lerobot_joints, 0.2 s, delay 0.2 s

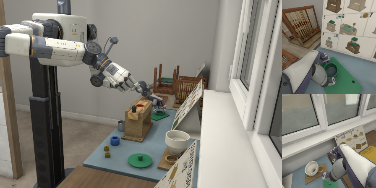R joints 75 79 -86 124 31 -51 128, 568 -312 355, 50 50 -71, 71 -71 0, 40, tips 15 9 124, 15 85 125, 6 44 74, -10 40 66, -22 39 59. L joints 1 16 0 87 3 -45 59, 565 331 27, 33 -33 -88, -70 -71 0, 49, tips 15 -12 124, 23 -76 126, 6 -76 126, -10 -40 62, -21 -39 56. Torso joints 807. Base. Camera 819 -1155 585, -25 93 -28, 96 27 5
{"right_j1.pos": 75.4, "right_j2.pos": 78.9, "right_j3.pos": -86.5, "right_j4.pos": 123.9, "right_j5.pos": 30.6, "right_j6.pos": -51.1, "right_j7.pos": 128.0, "right_grip.pos": 41, "right_thumb_x.pos": 15.0, "right_thumb_y.pos": 9.3, "right_thumb_z.pos": 124.4, "right_index_x.pos": 15.0, "right_index_y.pos": 84.6, "right_index_z.pos": 125.3, "right_middle_x.pos": 6.0, "right_middle_y.pos": 43.6, "right_middle_z.pos": 73.9, "right_ring_x.pos": -9.9, "right_ring_y.pos": 39.8, "right_ring_z.pos": 66.2, "right_little_x.pos": -21.6, "right_little_y.pos": 39.5, "right_little_z.pos": 59.3, "left_j1.pos": 1.4, "left_j2.pos": 15.6, "left_j3.pos": 0.5, "left_j4.pos": 86.8, "left_j5.pos": 3.4, "left_j6.pos": -44.6, "left_j7.pos": 58.9, "left_grip.pos": 51, "left_thumb_x.pos": 15.2, "left_thumb_y.pos": -12.2, "left_thumb_z.pos": 124.4, "left_index_x.pos": 23.5, "left_index_y.pos": -75.8, "left_index_z.pos": 125.7, "left_middle_x.pos": 6.4, "left_middle_y.pos": -76.2, "left_middle_z.pos": 125.5, "left_ring_x.pos": -9.6, "left_ring_y.pos": -40.1, "left_ring_z.pos": 61.5, "left_little_x.pos": -20.5, "left_little_y.pos": -39.2, "left_little_z.pos": 55.8, "t1.pos": 806.8, "forward.pos": 0.0, "left.pos": 0.0, "turn_left.pos": 0.0}

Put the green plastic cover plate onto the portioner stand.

{"right_j1.pos": 75.3, "right_j2.pos": 78.9, "right_j3.pos": -86.5, "right_j4.pos": 123.9, "right_j5.pos": 30.5, "right_j6.pos": -51.1, "right_j7.pos": 128.1, "right_grip.pos": 41, "right_thumb_x.pos": 15.1, "right_thumb_y.pos": 9.3, "right_thumb_z.pos": 124.4, "right_index_x.pos": 14.9, "right_index_y.pos": 85.0, "right_index_z.pos": 125.3, "right_middle_x.pos": 6.3, "right_middle_y.pos": 43.5, "right_middle_z.pos": 73.8, "right_ring_x.pos": -9.9, "right_ring_y.pos": 39.9, "right_ring_z.pos": 66.4, "right_little_x.pos": -21.4, "right_little_y.pos": 39.5, "right_little_z.pos": 59.3, "left_j1.pos": -0.3, "left_j2.pos": 17.1, "left_j3.pos": 2.9, "left_j4.pos": 97.0, "left_j5.pos": 2.9, "left_j6.pos": -54.1, "left_j7.pos": 61.6, "left_grip.pos": 36, "left_thumb_x.pos": 15.4, "left_thumb_y.pos": -23.8, "left_thumb_z.pos": 123.4, "left_index_x.pos": 22.7, "left_index_y.pos": -69.6, "left_index_z.pos": 125.0, "left_middle_x.pos": 6.3, "left_middle_y.pos": -69.8, "left_middle_z.pos": 124.3, "left_ring_x.pos": -9.6, "left_ring_y.pos": -41.0, "left_ring_z.pos": 57.3, "left_little_x.pos": -20.7, "left_little_y.pos": -39.7, "left_little_z.pos": 53.4, "t1.pos": 807.3, "forward.pos": 0.0, "left.pos": 0.2, "turn_left.pos": 0.0}
